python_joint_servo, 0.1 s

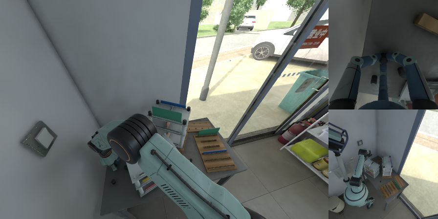R joints -40 53 78 -7 44 149, 441 391 23, 0 0 -100, -25 -97 0, 15, tips 0 -14 146, 14 8 146, -14 8 146. Torso joints 286. Base. Camera 52 183 747, 72 -24 -65, -31 -95 0
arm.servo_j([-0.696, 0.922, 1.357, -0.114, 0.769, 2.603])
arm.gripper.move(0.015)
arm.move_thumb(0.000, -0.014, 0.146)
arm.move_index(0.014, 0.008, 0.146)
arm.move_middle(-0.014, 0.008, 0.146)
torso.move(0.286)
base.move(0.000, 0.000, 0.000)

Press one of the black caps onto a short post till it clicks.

arm.servo_j([-0.696, 0.919, 1.357, -0.114, 0.771, 2.602])
arm.gripper.move(0.000)
arm.move_thumb(0.000, -0.005, 0.141)
arm.move_index(0.001, 0.001, 0.139)
arm.move_middle(-0.002, 0.001, 0.139)
